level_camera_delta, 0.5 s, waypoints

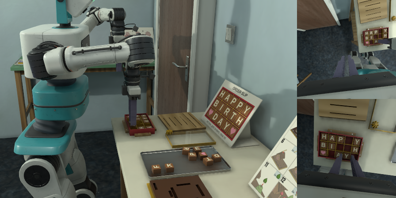R -62 515 1203, 0 100 0, 21 0 -98, 33. L -142 344 1454, 0 100 0, 20 0 -98, 14. Base. Camera 562, 0 33 95, 100 -2 0

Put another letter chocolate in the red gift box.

R558492443499565500500 L500500500500500500500 B500500500
